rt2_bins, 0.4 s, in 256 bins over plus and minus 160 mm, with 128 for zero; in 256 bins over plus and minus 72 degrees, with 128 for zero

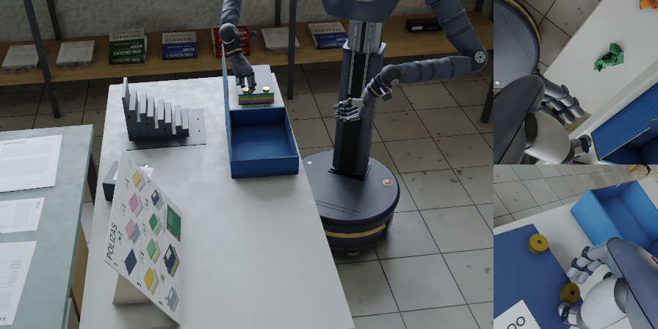R 308 -352 867, -1 -1 -100, 57 82 -1, 33, tips 15 23 124, 24 71 125, 6 71 125, -10 40 65, -22 39 59. L 389 42 905, 33 -92 -21, 7 -20 98, 24, tips 15 -28 124, 21 -66 125, 4 -66 125, -12 -67 122, -28 -69 109. Base. Camera 2096 474 2046, -71 -33 -62, -41 91 -2

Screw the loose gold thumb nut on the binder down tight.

0 128 128 128 128 128 179 200 128 132 128 128 122 128 128 122 128 128 128 128 128 128 128 128 128 128 128 128 128 191 128 128 128 128 128 128 128 128 128 128 128 128 128 128 128 128 128 128
